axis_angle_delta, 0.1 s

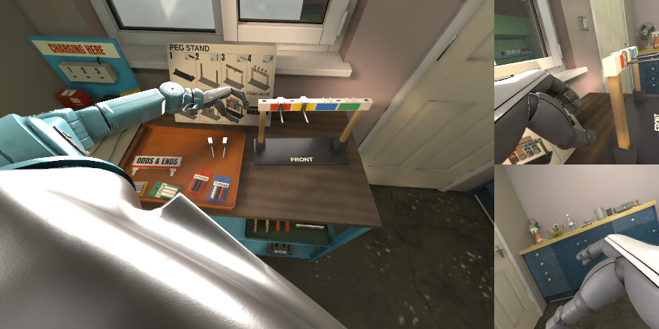R 232 -494 100, 93 16 -34, 25 -93 25, 96, tips 15 -12 123, 21 106 124, 4 106 125. L 506 384 156, 33 -60 -73, -89 5 -45, 41, tips 15 -19 125, 21 -74 126, 4 -75 125. Base. Head 38 55. Camera 107 43 603, 45 35 -82, 62 -79 0

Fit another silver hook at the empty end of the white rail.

right position: 0.0 0.1 0.0; rotation: -0.56 0.65 0.51 0.1
left position: 0.1 0.1 -0.1; rotation: 0.61 0.05 -0.79 0.1; gripper: 4.1; thumb: 0.0 0.0 0.0; index: 0.0 0.0 0.0; middle: 0.0 0.0 0.0
base: -0.5 -4.0 3.1
head: -0.1 0.0
